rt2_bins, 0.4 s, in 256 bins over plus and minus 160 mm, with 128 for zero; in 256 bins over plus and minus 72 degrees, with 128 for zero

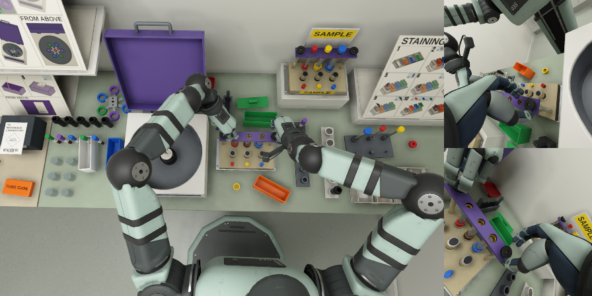R 502 -81 163, 0 1 -100, 99 17 0, 35, tips 13 15 105, 20 63 106, 6 63 105, -8 34 56. L 499 88 164, -1 0 -100, 61 80 -1, 36, tips 12 -15 104, 20 -63 106, 5 -64 106, -8 -34 55. Base. Camera 228 81 1036, 25 1 -97, 4 -100 0

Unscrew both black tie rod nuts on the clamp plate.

0 128 128 127 128 128 128 143 128 128 128 128 128 128 128 128 128 128 128 128 129 128 128 128 128 126 142 128 128 128 128 128 128 128 128 128 128 128 128 128 128 128
